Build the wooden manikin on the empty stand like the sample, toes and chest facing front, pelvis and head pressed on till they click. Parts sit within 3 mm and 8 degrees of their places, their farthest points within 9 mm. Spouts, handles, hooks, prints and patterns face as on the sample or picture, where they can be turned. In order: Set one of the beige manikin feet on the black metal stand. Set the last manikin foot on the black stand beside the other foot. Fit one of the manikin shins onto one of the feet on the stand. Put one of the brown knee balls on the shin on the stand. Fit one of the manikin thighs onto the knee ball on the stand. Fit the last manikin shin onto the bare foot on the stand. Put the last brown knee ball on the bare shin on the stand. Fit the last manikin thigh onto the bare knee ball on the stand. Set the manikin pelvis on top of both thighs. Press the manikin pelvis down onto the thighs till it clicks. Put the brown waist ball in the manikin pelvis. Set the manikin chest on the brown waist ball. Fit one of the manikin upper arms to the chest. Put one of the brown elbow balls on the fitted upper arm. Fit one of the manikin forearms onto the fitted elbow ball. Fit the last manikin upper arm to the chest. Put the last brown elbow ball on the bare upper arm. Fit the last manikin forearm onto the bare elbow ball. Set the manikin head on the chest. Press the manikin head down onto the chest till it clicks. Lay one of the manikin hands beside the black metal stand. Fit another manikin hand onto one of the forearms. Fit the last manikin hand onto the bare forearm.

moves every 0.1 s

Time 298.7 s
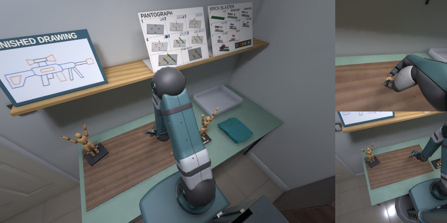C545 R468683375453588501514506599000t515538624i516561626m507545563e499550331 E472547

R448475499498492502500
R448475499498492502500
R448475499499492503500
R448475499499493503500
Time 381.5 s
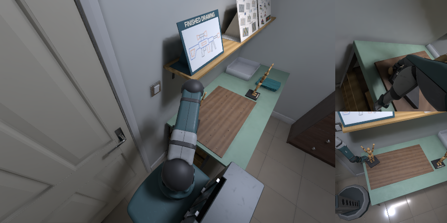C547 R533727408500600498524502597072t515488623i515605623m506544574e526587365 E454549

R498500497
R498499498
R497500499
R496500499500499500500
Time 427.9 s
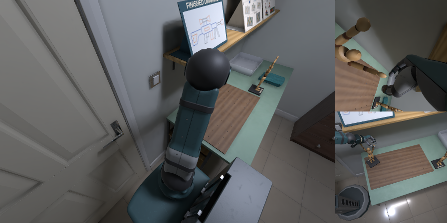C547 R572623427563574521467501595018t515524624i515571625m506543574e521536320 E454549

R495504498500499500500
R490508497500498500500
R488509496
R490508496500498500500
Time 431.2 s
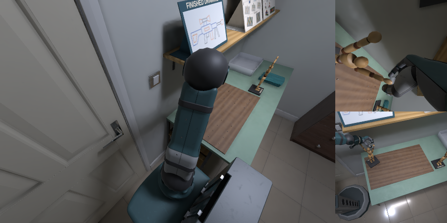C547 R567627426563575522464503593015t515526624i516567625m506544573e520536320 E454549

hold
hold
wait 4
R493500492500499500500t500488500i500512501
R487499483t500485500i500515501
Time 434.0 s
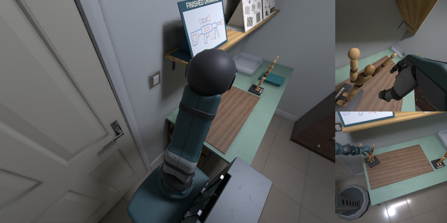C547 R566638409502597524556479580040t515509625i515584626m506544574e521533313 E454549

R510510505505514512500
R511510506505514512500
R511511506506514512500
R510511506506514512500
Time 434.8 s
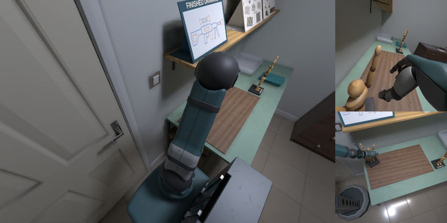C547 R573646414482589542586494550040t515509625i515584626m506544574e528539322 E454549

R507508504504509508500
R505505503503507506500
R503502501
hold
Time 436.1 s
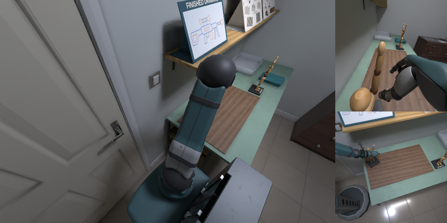C547 R572652422477585548590500544040t515509625i515584626m506544574e531544330 E454549

R499500509500499500500
R499500508500499500500
R498500508500499500500
R497500509500499500500
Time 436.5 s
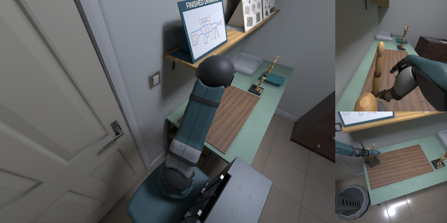C547 R572652425476585547589500545040t515509625i515584626m506544574e531545332 E454549

R497500509500499500500
R496500507500499500500
R496500506500499500500
R498500504
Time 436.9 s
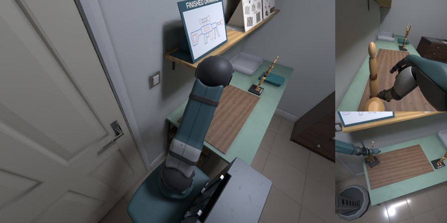C547 R570652429475585547589500547040t515509625i515584626m506544574e531546333 E454549

hold
hold
hold
R499500500
R498500501
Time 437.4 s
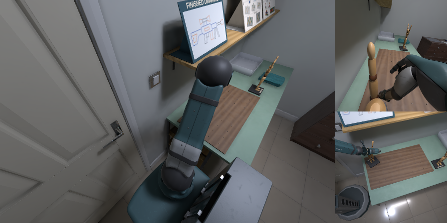C547 R570652429475585547588500547040t515509625i515584626m506544574e531546333 E454549

hold
hold
hold
hold
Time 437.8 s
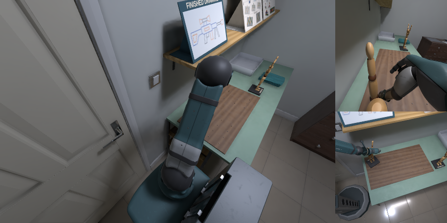C547 R570652429475585547588500547040t515509625i515584626m506544574e531546333 E454549

R507499493499500499500
R514497484498501497500
R515494470495498495500
R511490459492495492500
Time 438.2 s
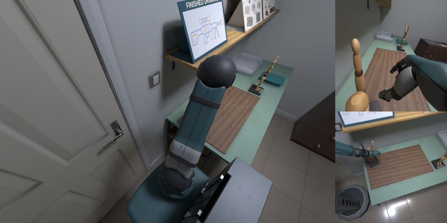C547 R575651420479588542588498548040t515509625i515584626m506544574e531544329 E454549

R510488451490493490500
R510488448488492490500
R510489447487492491500
R510489447487492491500
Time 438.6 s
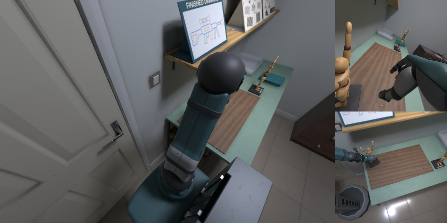C547 R579646398489596525581494558040t515509625i515584626m506544574e528536316 E454549

R510488447487493492500
R511489447487493493500
R511489446487493493500
R511489446487493493500
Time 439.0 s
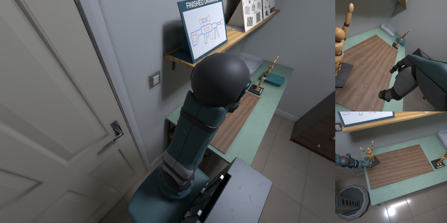C547 R583641375498600507574497567040t515509625i515584626m506544574e522531303 E454549

R511489449488494494500
R510491453489495496500
R509493462490496497500
R507495472493497498500
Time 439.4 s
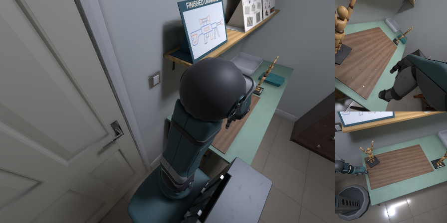C547 R587638357504600493569502572040t515509625i515584626m506544574e516529294 E454549

R505497484496498499500
hold
hold
hold
hold
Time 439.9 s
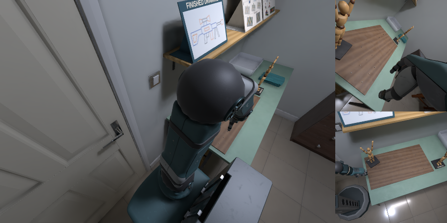C547 R588637354505599490568504573040t515509625i515584626m506544574e514529292 E454549

hold
R496499506502498498500
R492499513503496496500
R487500520505494495500
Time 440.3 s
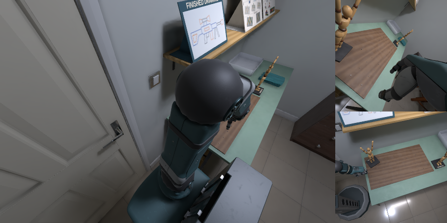C547 R586637358509599493565499576040t515509625i515584626m506544574e514529292 E454549

R483501526507492493500
R480501531508490492500
R478500534509490492500
R477500534510490492500
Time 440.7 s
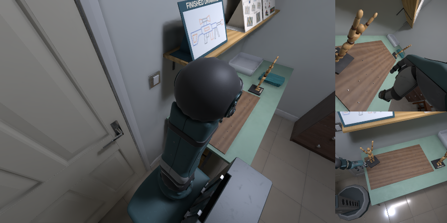C547 R578637371520598507553483583040t515509625i515584626m506544574e514529293 E454549

R479500532510491493500
R482501526508493494500
R486501520506494496500
R492500512
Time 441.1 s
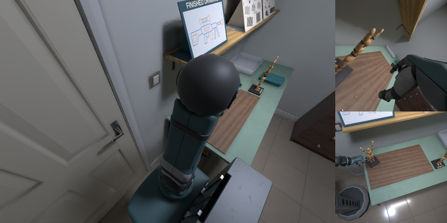C547 R572637381527594519543471585040t515509625i515584626m506544574e515529297 E454549

hold
R498500501
hold
hold
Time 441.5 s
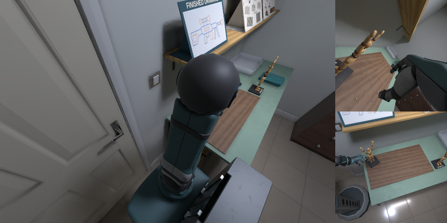C547 R571637382527594519543470585040t515509625i515584626m506544574e515529298 E454549

R500500500
hold
hold
hold
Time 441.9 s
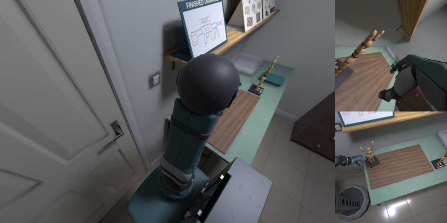C547 R571637382526594519543470585040t515509625i515584626m506544574e515529298 E454549

hold
hold
hold
hold
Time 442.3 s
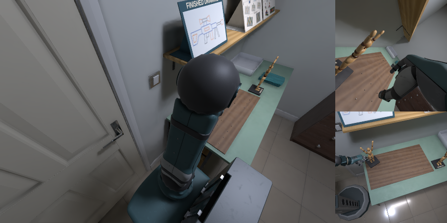C547 R571637382526594519543470585040t515509625i515584626m506544574e515529298 E454549

done
